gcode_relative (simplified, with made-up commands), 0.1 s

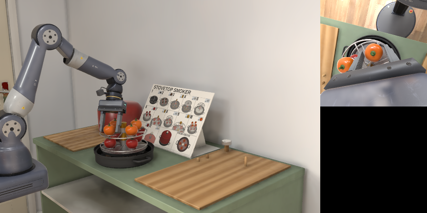R 431 -116 143, -36 -23 -91, -52 86 -1, 62. Base. Camera -421 -1455 562, 63 75 -20, 76 -65 -3

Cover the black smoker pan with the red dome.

G91 G1 X0.0 Y0.4 Z3.8
